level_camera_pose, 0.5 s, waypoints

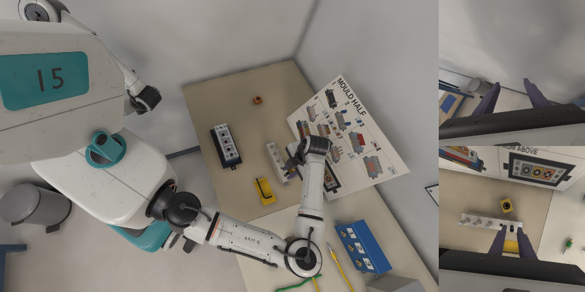R 289 821 260, 0 100 0, 32 0 -95, 29. L -370 714 509, -61 69 39, 68 20 70, 67. Base. Camera 1780, 1 91 42, 100 -1 0
R572705315500600500532500405029 L408678377439569539568520570067 B500500500

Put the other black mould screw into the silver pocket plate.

R572705315500600500532500405000
